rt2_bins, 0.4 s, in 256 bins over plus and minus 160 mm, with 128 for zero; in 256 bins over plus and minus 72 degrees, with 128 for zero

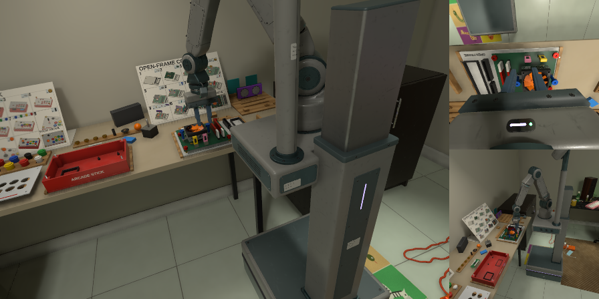R 315 285 118, 1 0 -100, -2 100 0, 33. Base. Camera -582 492 544, 81 -25 -52, -35 -93 -11

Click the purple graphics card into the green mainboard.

0 178 82 134 128 128 152 180 128 128 128
